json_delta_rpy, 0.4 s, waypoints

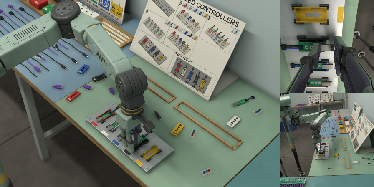R 346 -479 50, 0 0 -100, -92 40 0, 24. Base. Camera -364 -806 1006, 66 28 -69, 39 -92 0

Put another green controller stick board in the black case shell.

{"arm": {"position": {"x": -0.9, "y": -0.6, "z": -10.8}, "rotation": {"roll": -0.5, "pitch": -0.2, "yaw": -0.5}, "grip": 0.17}, "base": {"forward": 0.1, "left": -0.2, "turn_left": 0.0}}
